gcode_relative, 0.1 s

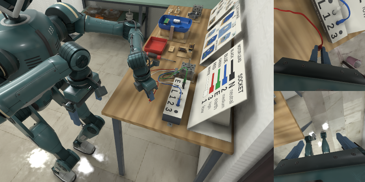R 412 -128 242, 0 0 -100, 0 -100 0, 110. L 537 133 111, 27 14 -95, 82 -56 15, 12. Base. Camera 725 -427 730, -29 64 -71, 90 43 1

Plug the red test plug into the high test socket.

T2 G91 G1 X21.7 Y-0.2 Z1.6 A4.9 B-2.4 C-2.4 S0.0
